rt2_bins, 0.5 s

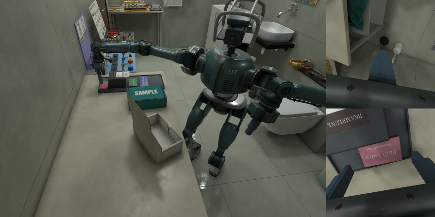R 409 -688 881, 1 0 -100, 72 69 1, 104. L 392 262 979, 34 -13 -93, -63 70 -33, 0. Base. Camera 1017 285 1525, -61 -46 -65, -61 79 2

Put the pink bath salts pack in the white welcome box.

0 128 129 86 128 128 130 28 128 128 128 128 128 128 246 128 128 128
